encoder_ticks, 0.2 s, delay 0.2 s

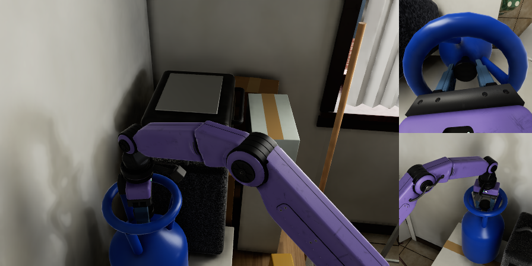R joints 34 -7 50 61 0 69 -39, 556 -304 999, 0 0 -100, -21 98 0, 48. Camera 352 248 1646, 10 -80 -59, -99 -13 0
2434,1972,2617,2742,2048,2833,1603,48

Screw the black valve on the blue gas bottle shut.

2371,2053,2615,2747,2048,2830,2147,43
